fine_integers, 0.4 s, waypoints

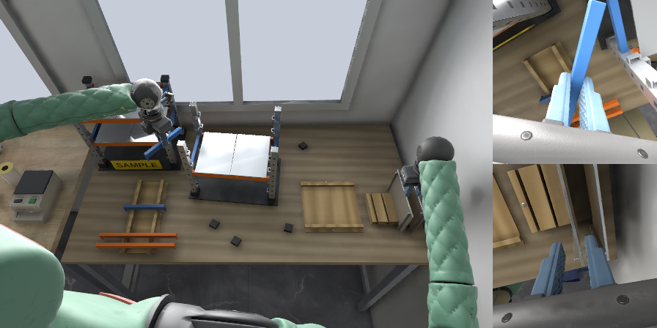R 651 -732 190, 1 -9 -100, 10 -99 9, 24. L 726 101 272, 0 0 -100, -57 -82 0, 11. Base. Camera 51 -285 1107, 58 9 -81, 11 -99 -3
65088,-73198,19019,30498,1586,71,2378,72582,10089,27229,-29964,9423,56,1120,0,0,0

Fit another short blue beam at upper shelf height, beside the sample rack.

65061,-73185,19046,30485,1611,77,2377,76646,3952,34569,-31209,3299,2,19,3,-3,0
